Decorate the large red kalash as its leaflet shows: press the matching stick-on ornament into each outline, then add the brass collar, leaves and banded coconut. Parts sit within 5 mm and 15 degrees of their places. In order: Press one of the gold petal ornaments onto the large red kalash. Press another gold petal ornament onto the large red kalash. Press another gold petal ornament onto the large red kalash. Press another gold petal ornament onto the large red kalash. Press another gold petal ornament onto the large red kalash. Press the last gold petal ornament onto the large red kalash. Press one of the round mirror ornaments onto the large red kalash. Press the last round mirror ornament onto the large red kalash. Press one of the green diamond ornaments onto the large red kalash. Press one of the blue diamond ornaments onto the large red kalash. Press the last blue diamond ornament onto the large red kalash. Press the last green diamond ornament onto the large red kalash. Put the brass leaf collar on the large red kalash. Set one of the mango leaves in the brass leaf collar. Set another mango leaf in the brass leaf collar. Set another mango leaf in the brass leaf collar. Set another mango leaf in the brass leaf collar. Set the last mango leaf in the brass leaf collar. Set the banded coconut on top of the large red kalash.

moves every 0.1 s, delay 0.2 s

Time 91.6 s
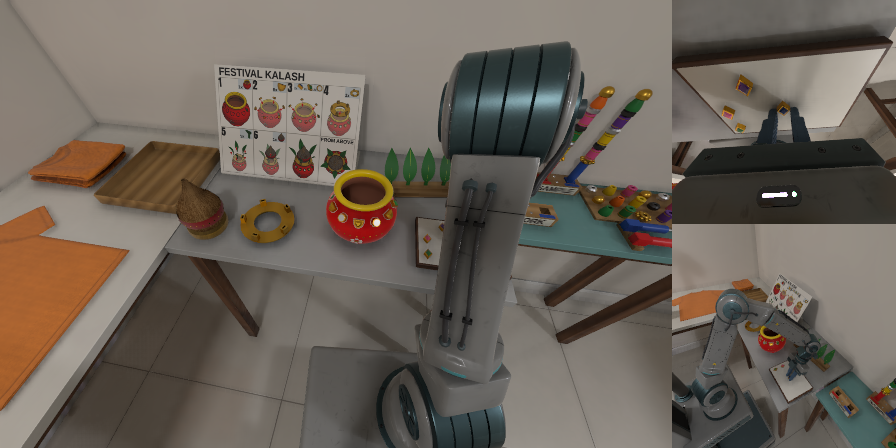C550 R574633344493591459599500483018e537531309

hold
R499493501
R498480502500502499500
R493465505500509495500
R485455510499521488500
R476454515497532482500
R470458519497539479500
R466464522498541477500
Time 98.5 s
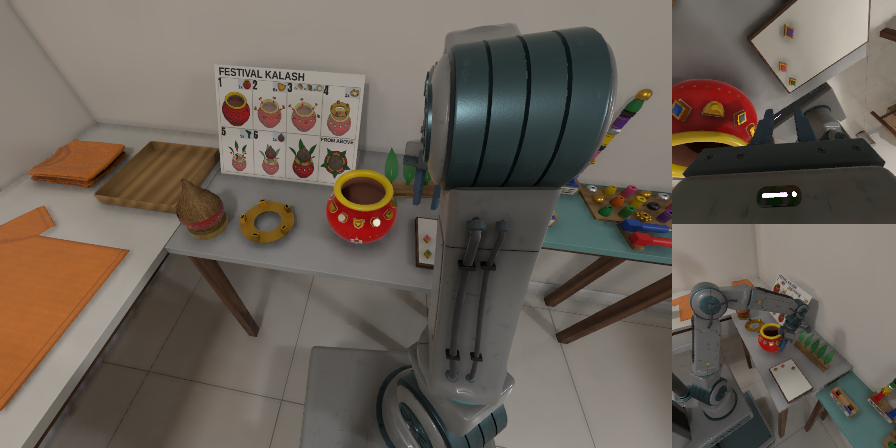C550 R549610348495591459588485455029e530524293

R509530486501483509500e500501505
R503518493
R501507498500498501500
hold
hold
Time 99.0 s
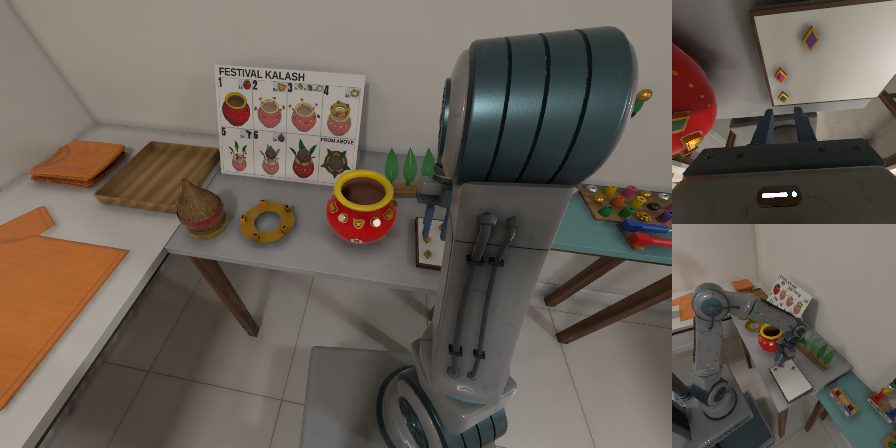C550 R554622341492591458599500483029e531525295

hold
R499512495
R498523489
R497528487
R498522489
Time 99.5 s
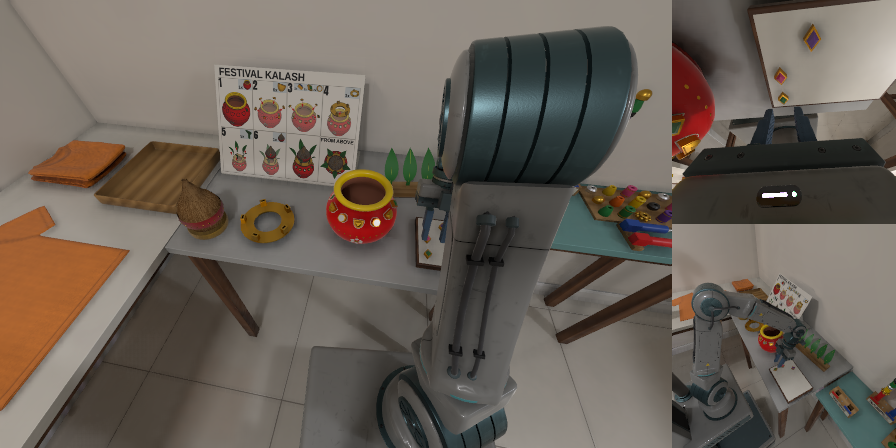C550 R553627339492591459599501483029e531525296

R499513493
R500505497500500500485
hold
hold
hold
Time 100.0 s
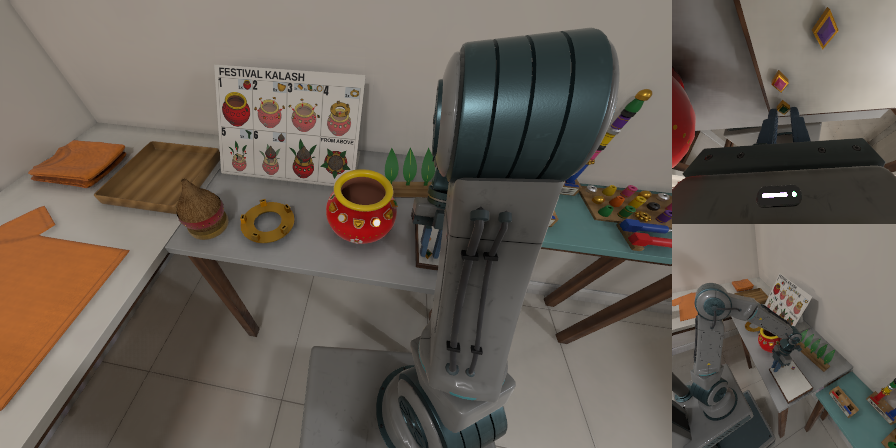C550 R553633336492591459599501483018e531526297

R500500500500500500494
hold
R500498501
R500487501
R499473501501502498500
R494457503502509492500
R487447507504517486500
R478445511505523481500
R470448513507527479500
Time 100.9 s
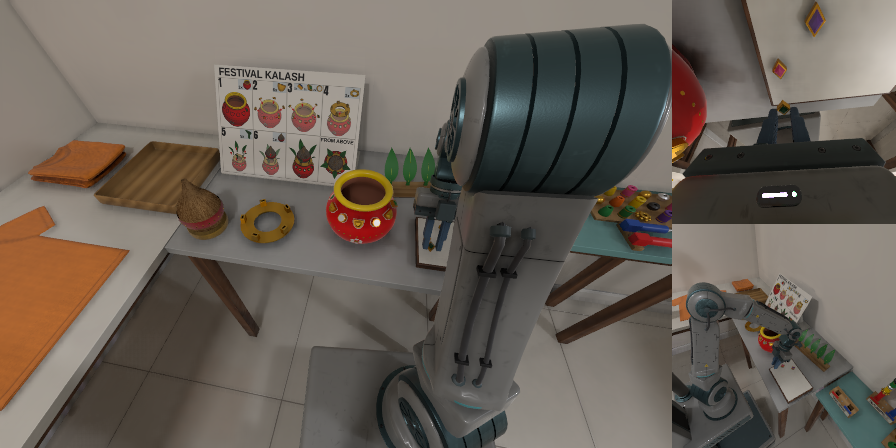C550 R552623337494592460598497478018e532523289

R462455517509529478500
R457460519510530478500
R452468522511530479500
R448475524512530480500
R445483524514530482500
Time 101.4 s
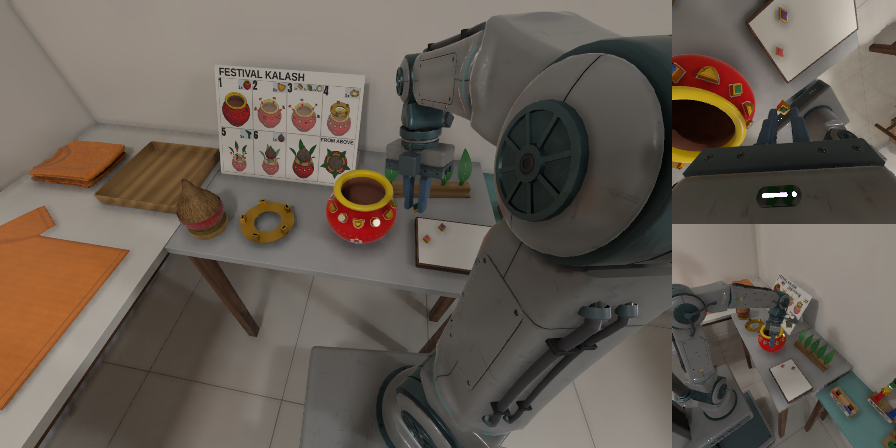C550 R534597345514595473567471432018e533520277

R444490525516529482500
R444498525517529483500
R443505525518529484500e453515520
R446514524518527486500
R451521521517523488500
